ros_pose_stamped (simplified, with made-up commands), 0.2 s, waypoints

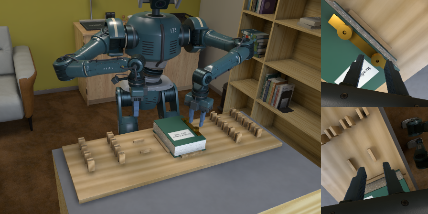R 407 -194 990, 1 -1 -100, -99 16 -1, 31. L 477 57 945, 0 1 -100, 80 61 0, 38. Base. Camera 1456 -485 1609, -82 31 -48, 32 94 6
right_pose: {position: {x: 0.4070, y: -0.1942, z: 0.9897}, orientation: {x: -0.650, y: 0.760, z: -0.006, w: 0.001}}
right_gripper: {position: 0.0314}
left_pose: {position: {x: 0.4769, y: 0.0569, z: 0.9448}, orientation: {x: -0.444, y: -0.896, z: -0.004, w: 0.003}}
left_gripper: {position: 0.0382}
base: {forward: 0.0000, left: 0.0000, turn_left: 0.000}

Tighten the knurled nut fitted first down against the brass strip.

right_pose: {position: {x: 0.4072, y: -0.1941, z: 0.9898}, orientation: {x: -0.650, y: 0.760, z: -0.006, w: 0.001}}
left_pose: {position: {x: 0.4841, y: 0.0574, z: 0.9378}, orientation: {x: -0.239, y: -0.971, z: -0.003, w: 0.000}}
